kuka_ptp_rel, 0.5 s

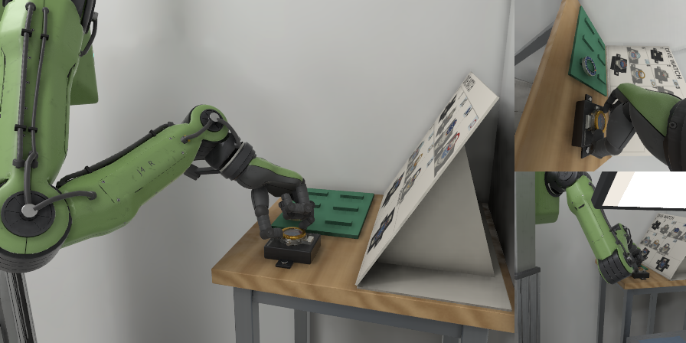R joints -20 38 137 -77 4, 379 -332 30, 11 -53 -84, 98 20 1, 22, tips 16 21 106, 17 72 107, 6 44 67, -10 42 59. Torso joints 715. Base. Camera 58 -939 331, 38 89 -27, 92 -40 -3

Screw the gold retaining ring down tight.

PTP_REL {A1 9.85, A2 -4.68, A3 -2.56, A4 -20.52, A5 29.54}
GRIP(7.0)
SET_thumb({thumb_x 0.3, thumb_y 2.3, thumb_z 0.1})
SET_index({index_x 0.9, index_y -2.7, index_z -1.1})
SET_middle({middle_x 0.0, middle_y 1.0, middle_z -1.9})
SET_ring({ring_x 0.0, ring_y 0.8, ring_z -1.6})
